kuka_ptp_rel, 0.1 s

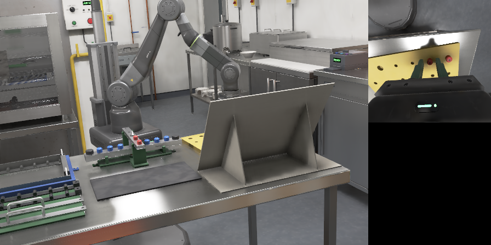R joints -47 43 87 0 50 58, 447 325 34, 0 0 -100, 18 98 0, 31. Torso joints 470. Base. Camera 1858 -686 524, -85 47 -26, 50 86 -8

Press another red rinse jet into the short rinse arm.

; hold
